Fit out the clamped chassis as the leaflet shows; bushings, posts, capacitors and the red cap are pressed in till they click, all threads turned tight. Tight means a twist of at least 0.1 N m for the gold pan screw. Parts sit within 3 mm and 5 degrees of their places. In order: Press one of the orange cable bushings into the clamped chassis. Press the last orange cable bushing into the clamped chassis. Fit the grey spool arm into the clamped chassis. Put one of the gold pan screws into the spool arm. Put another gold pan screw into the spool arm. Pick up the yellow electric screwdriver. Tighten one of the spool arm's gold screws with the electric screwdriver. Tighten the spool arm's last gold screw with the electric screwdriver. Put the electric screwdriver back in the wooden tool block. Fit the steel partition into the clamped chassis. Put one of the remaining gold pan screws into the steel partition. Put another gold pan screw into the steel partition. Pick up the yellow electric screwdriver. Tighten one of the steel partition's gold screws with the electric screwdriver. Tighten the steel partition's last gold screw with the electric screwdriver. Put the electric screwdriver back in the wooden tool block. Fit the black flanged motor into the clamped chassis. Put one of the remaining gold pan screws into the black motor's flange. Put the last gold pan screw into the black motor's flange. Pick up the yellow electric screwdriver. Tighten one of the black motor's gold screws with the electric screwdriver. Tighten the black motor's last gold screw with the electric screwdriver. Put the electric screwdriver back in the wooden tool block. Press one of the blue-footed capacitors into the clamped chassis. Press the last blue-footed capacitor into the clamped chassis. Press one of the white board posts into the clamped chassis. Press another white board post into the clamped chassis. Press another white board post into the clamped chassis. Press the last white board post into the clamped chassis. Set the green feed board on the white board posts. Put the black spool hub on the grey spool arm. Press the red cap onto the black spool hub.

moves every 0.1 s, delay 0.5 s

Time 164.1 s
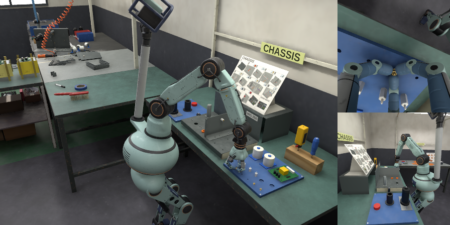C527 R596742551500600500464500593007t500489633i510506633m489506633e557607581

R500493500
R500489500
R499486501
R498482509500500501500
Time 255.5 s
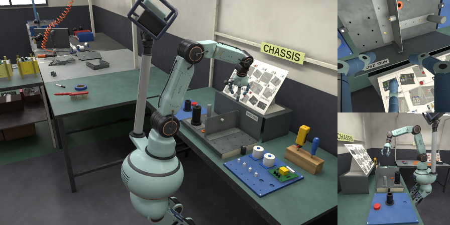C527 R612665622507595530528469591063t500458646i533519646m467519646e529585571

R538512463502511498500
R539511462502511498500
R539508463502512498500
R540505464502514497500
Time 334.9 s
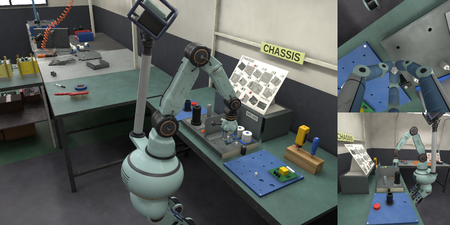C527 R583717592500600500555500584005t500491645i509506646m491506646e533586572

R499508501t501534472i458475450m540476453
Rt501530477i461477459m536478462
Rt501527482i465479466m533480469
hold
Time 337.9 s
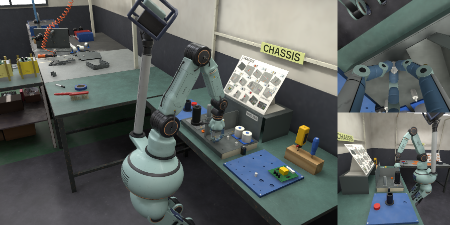C527 R574729605500600503554497584006t500490646i509506646m490505646e538590580

Rt500537468i457475448m541476451
R501510500
R501506500t500536469i457475449
R501503500
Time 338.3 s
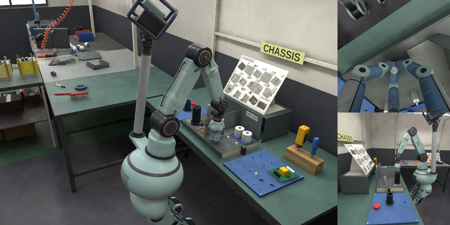C527 R573730605500600503554497584005t500490645i509506646m491505645e539591580

R501500500t500529479i463478465m535479467
R501500500t500511494i485491491m514492491
Rt500499500i501500500m500501500
Rt500497500i502501500m498501500
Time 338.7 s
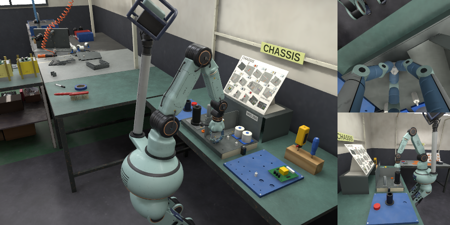C527 R573730605500600503554497584005t500491645i509506645m491506645e538591580

Rt500496499i503502499m497502499
hold
Rm498501500
hold
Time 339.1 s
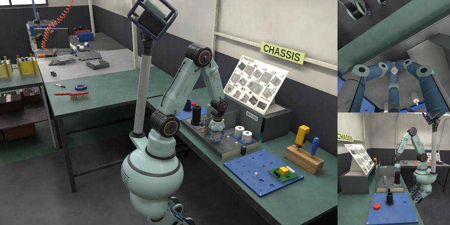C527 R573729605500600503554497584008t500489645i510506647m490506646e538591580

Rt500499501i502501501m498501501
Rt500497502i503501501m498501501
Rm498501501
Rt500497501m498501501
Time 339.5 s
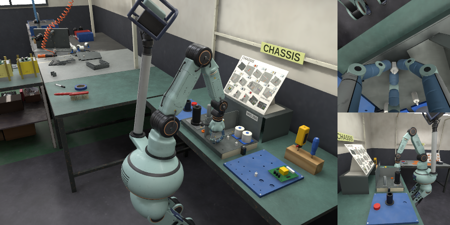C527 R574730605500600503554497584018t500483646i515509646m486509646e538591580

hold
R500499500
R500494500
R500488500t500498500i502501500m497501500
R500482500
R501479498i502501500
R506478490
R513480480
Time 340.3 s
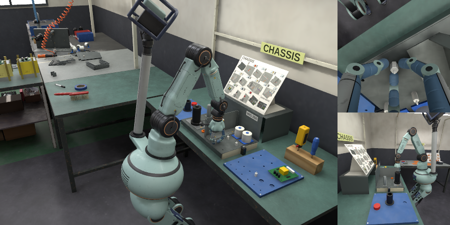C527 R574729605500600503554497584021t500481646i516509646m484510646e538590580

R521486469
R526491461
R529497457
R529502456499500500500
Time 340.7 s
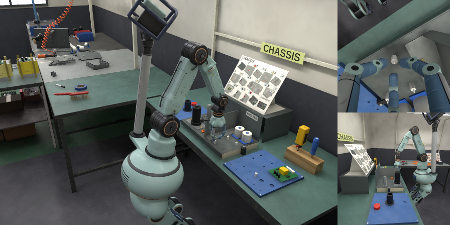C527 R576719602500600503554497584026t500479646i518510647m482511646e531586575

R530505455498500500500
R530506456
R529506457
R529505456
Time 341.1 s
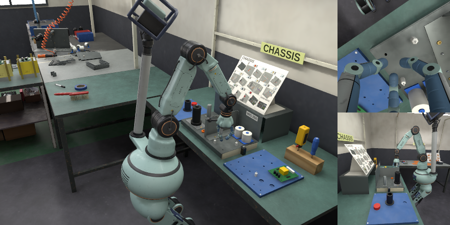C527 R585715587500600504554497584026t500479646i518510647m482511646e532586570

R529505455498500499500
R530505455
R529508456
R528512459
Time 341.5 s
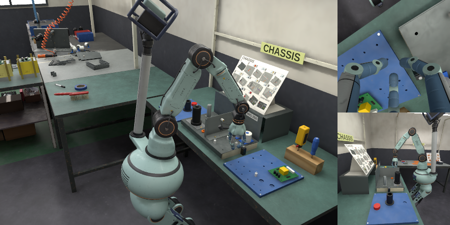C527 R598717568499600503554498584026t500479646i518510647m482511646e541589565

R522517467
R516520476
R509519488
R503515496499500500500
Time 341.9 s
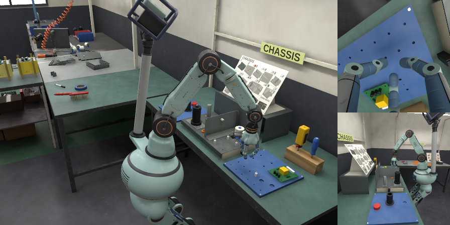C527 R612720546500600501554499584026t500479646i518510647m482511646e551595558

R500508500
hold
hold
hold
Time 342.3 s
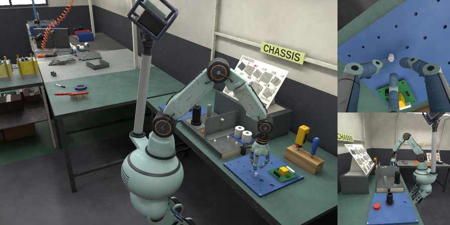C527 R618728537499600501554500584026t500479646i518510647m482511646e560602552

R500503500
R499506499
R499507499500501499500
R500507499
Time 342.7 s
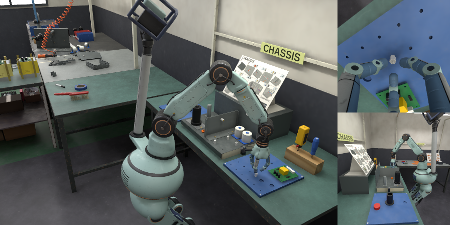C527 R618729537499600500554500584026t500479646i518510647m482511646e561603552

R500507499
R500507499
R500507500
R500507500
R500505500
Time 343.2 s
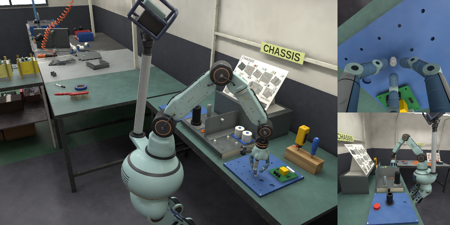C527 R618732537500600500555500584026t500479646i518510647m482511646e562604552

R500503500
R500502500
hold
hold
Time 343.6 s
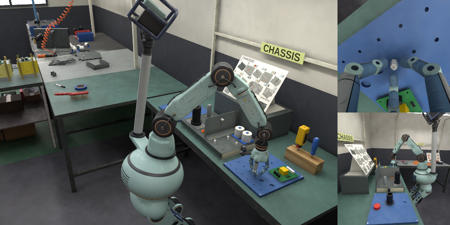C527 R618735537500600500555500584026t500479646i518510647m482511646e564606552

Rt500504500i496498500m504498500
hold
Rt500504500i496498500m504498500
Rt500504500i495498500m504498500
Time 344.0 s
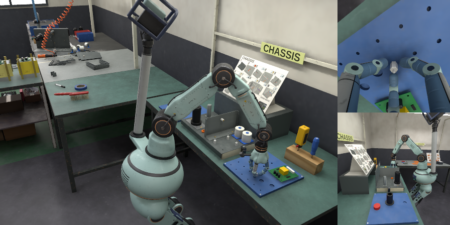C527 R618737537500600500555500584026t500479646i518510647m482511646e565607551

Rt500504500i496498500m504498500
Rt500504500i496497500m504497500
Rt500504500i495497500m504497500
Rt500505500i498498500m502499500
Rt500515492i481489487m519489487
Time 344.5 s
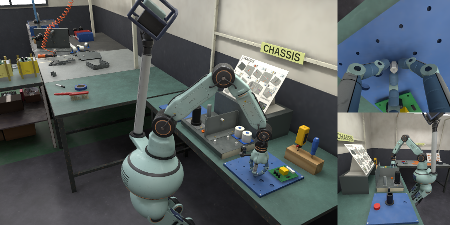C527 R618736537500600500555500584018t500484646i514508647m485509646e565607551

Rt500529479i465480466m536480467
Rt500537466i457475445m543475446
Rt500536468i458475448m542475449
Rt500535470
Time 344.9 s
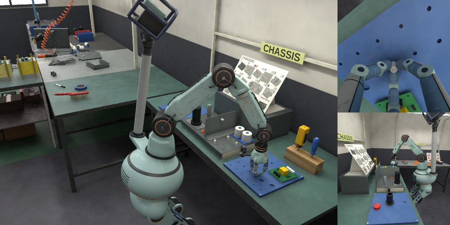C527 R618736537500600500555500584010t500488647i511506648m488507647e565607551

Rt500534471
hold
hold
R500494500
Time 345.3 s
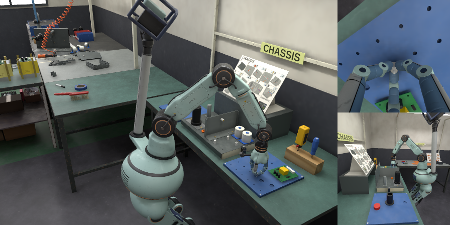C527 R618736537500600500555500584005t500491645i509506646m490506645e565607551

R500488501
R497482504
R493479509
R486478520
R478480531
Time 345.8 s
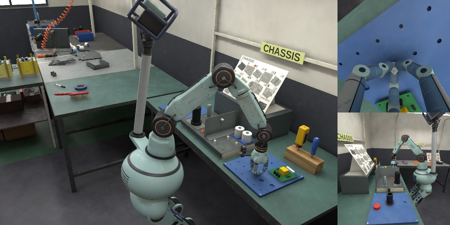C527 R618736537500600500555500584005t500491645i509506646m490506645e564606552

R473484538
R471488540
R471491540
R471491541500500501500
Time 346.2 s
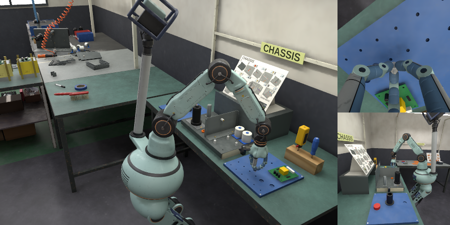C527 R614726543501600500555499584005t500491645i509506646m490506645e558600555

R471492542
R471494541
R471498541
R473502540
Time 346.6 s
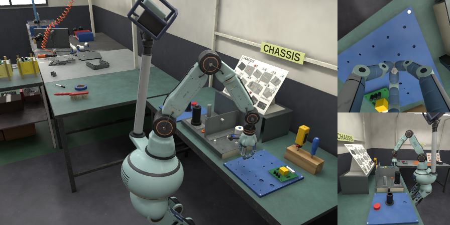C527 R601721561501600500555500584005t500491645i509506646m490506645e546592562

R478507533
R484511523
R491513512
R497512504500500500500
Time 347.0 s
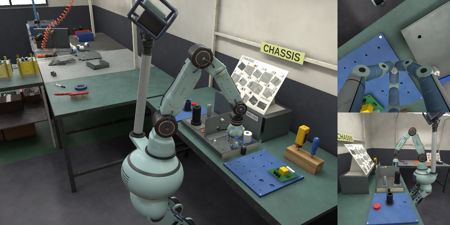C527 R588719579501600500555500584005t500491645i509506646m490506645e537587568

R500508501
hold
R500500500
hold
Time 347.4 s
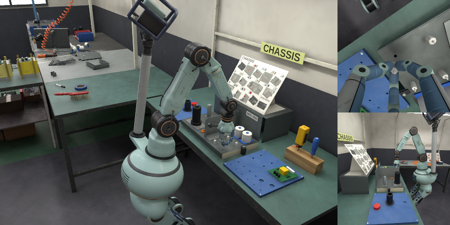C527 R583723587500600500555500584005t500491645i509506646m490506645e536588572

hold
R500501499501499500500
R500502499502499499500
R500503498503500499500
R499504498503500499500
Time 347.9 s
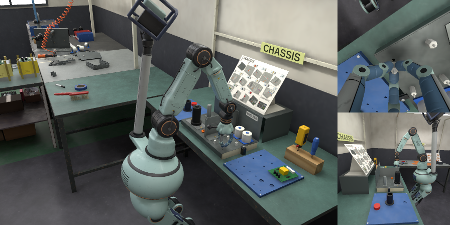C527 R583725588500600500555500584005t500491645i509506646m490506645e538589573

R499504499
R500502500501500500500
hold
Ri458476448m542476449
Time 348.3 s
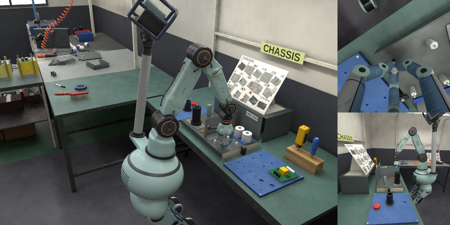C527 R583726587501600502554497584005t500491645i509506646m490506645e538589572

hold
hold
R500501501
R500503501500500499500
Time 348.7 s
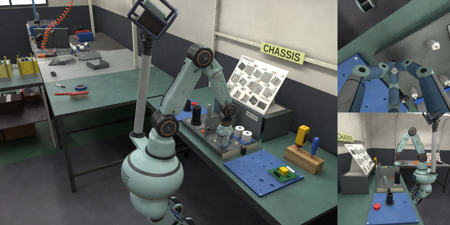C527 R583727587502600504554495584005t500491645i509506646m490506645e539589572

R500505500
R500506500
R500508500
R500509500
R500511500t500533472i458475449m542476450
R500514500t500534471i459475450m542475451
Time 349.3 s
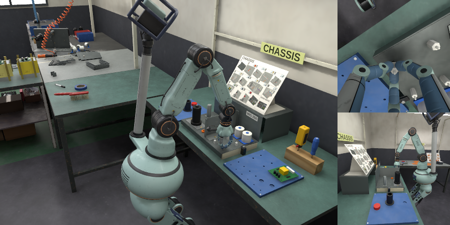C527 R582728587503600504554495584005t500491645i509506646m490506645e540590572

R500514500
R500514500
R500511500
R500506500
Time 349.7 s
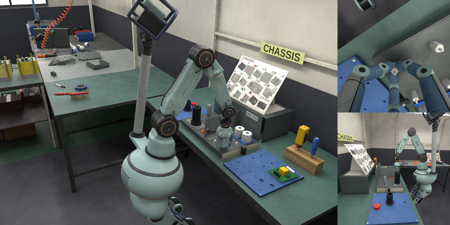C527 R582730587503600505554495584005t500491644i509506645m490507645e541591573

R500503500
R500501500t500527480i465479466m535479466
R500500500t500510494i486491491m514491491
Rt500499500i500501500m500501500
R500501500t500497500i502501500m498502500
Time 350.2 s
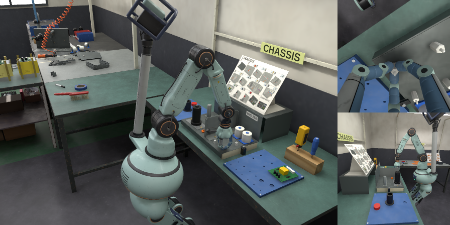C527 R582730587503600505554494584005t500491644i509506645m491507645e541590573

Rt500497500i502502500m498502500
hold
hold
hold
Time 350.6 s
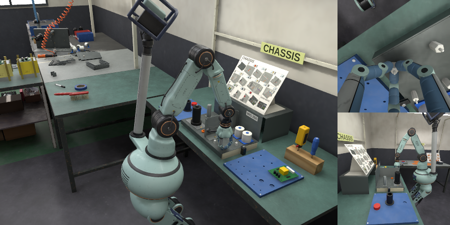C527 R582729587503600504554495584009t500489644i510507646m489507646e541590573

Rt500499500i502501500m499500500
Rt500497501i503501500m498501500
Rt500496502i504501501m497501501
Rt500496502
Rm498500501
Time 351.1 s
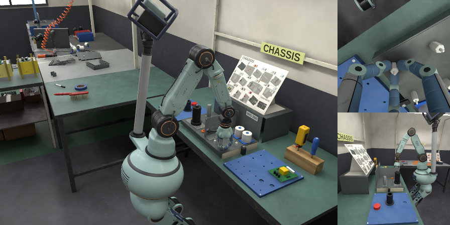C527 R582730587503600504554495584014t500486644i513509646m487509646e541590573

R500499500
R500494500t500499500
R500487500t500494500i505503500m495503500
R500481500t500485500i513507500m487508500
R502478499
R512478492i509505500m491505500
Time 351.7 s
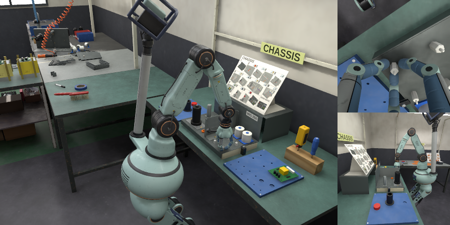C527 R582730587503600504554495584021t500482646i516509646m484509647e541590573

R524479484
R535485478499501501500
R543490473
R547495470499501500500
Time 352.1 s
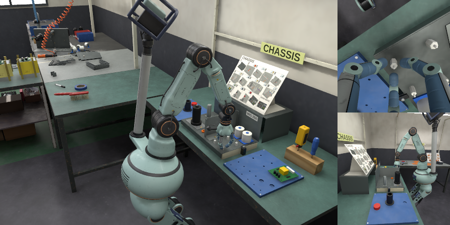C527 R583723587503600504554495584038t500472647i523513647m477513647e535587571

R547499470499502500500
R547502470
R547503470499501500500
R547503471498502500500
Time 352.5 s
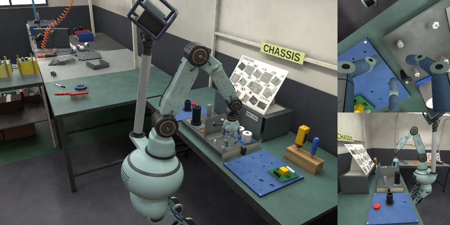C527 R597715578502600504555496584051t500467646i529517647m471517647e538588567

R547502471
R547502471499501499500
R547503470499502499500
R546506470499502500500
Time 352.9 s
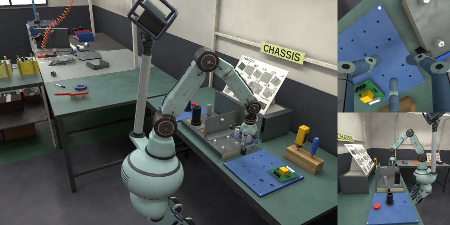C527 R615715566501600503556497583051t500467646i529517647m471517647e551595563

R544510472499501500500
R536516476
R527521481499501499500
R515520490
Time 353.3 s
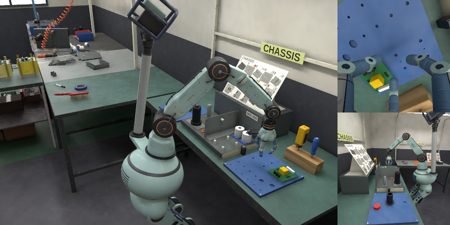C527 R635716553500600501558499581051t500467646i529517647m471517647e565606558

R506516497
R501508500
hold
R500500501
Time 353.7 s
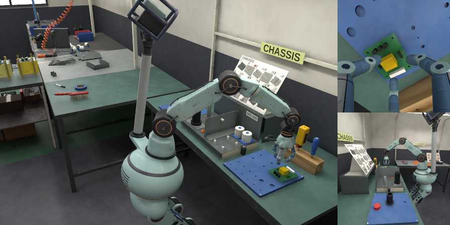C527 R652721542499600500560500580051t500467646i529517647m471517647e576622552

hold
hold
hold
R500502500
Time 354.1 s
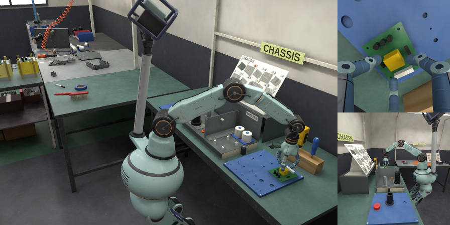C527 R655726540500600500560500580051t500467646i529517647m471517647e578625552

R500506500
R500510500
R500513500
R500511500
R500508500
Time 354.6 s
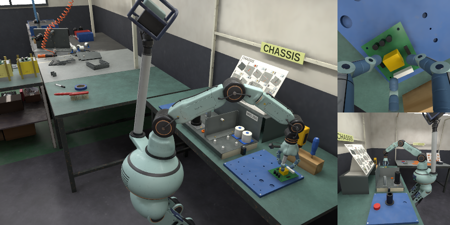C527 R655727540500600500560500580051t500467646i529517647m471517647e578625552

hold
hold
Rt500505500i496498500m504497500
hold
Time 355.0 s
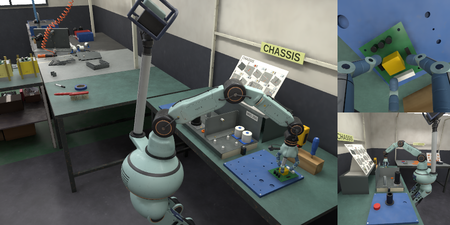C527 R655731540500600500560500580051t500467646i529517647m471517647e580627551

Ri496498500m504497500
Rt500505500i496497500m505498500
Ri496497500m505498500
Rt500504500i496498500m505498500
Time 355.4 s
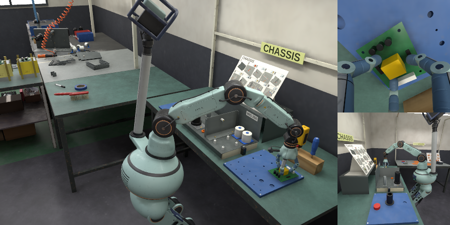C527 R655732540500600500560500580051t500467646i529517647m471517647e580627551

Rt500499500i496498500m500499500
Rt500501500i499500500m501499499
Rt500511496i488493495m514491494
Rt500521491i477487487m526485486
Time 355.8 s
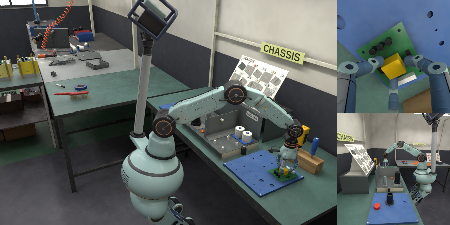C527 R655732540500600500560500580038t500474647i523513647m477514647e580627551

Rt500527486i469482479m533481478
Rt500521490i476486485m526484484
Rt500518492i479489488m522485487
hold
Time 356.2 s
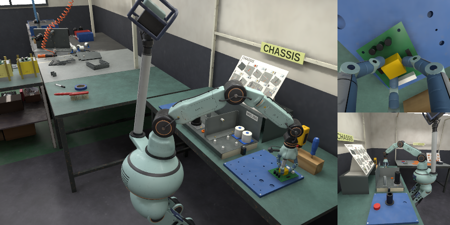C527 R655732540500600500560500580036t500474647i522512647m477513647e580627551

hold
R500494500
R499487500
R495480504i480489489m521484488
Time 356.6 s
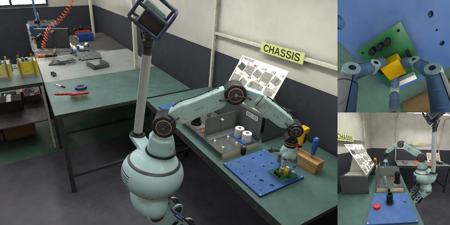C527 R655733540500600500560500580030t500476646i519511646m481513646e580627551

R488477510
R478476520500499500500t500521490i477487486m524482485
R469478528t500523488i474485483m527480481
R463482534500499500500t500526487i472484481m529478479
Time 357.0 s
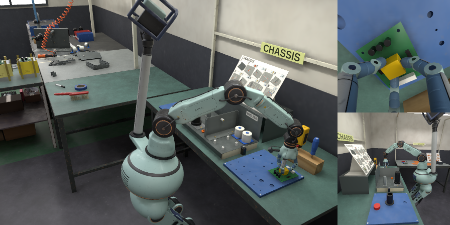C527 R655731540500600500560500580031t500476646i519511646m480513646e579626552

R462487536
R461490537500499501500
R461492536500498501500
R461492536
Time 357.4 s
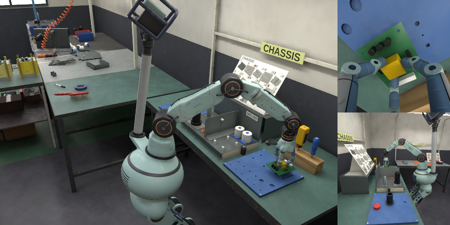C527 R646720548501600500559500580030t500476646i519511645m480513646e571614556

R461491536501499501500
R461490536501499501500
R462490535500499501500
R462490536500499501500
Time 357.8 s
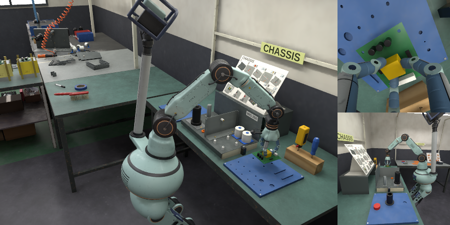C527 R629716564501600499558500582030t500476646i518511645m480513646e559601564

R462491537500499501500
R461495537500498501500
R463500536
R469508530
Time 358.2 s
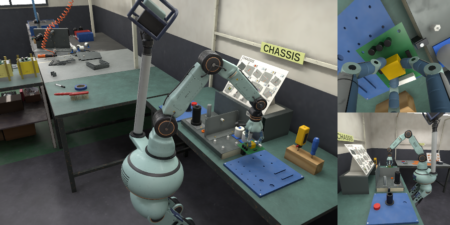C527 R612712580501600500557500582030t500476646i518511645m480513646e546593569

R478513522501499500500t500526486i474484482m529478478
R488515512
R496513504
R499508501
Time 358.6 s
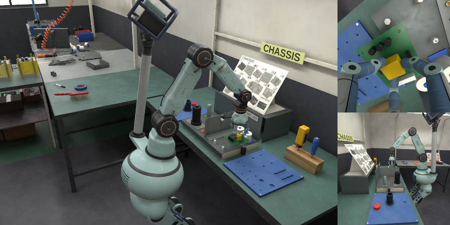C527 R597710594501600499555500583030t500476646i518511645m480513646e536588573

hold
hold
hold
R500502500499500500500
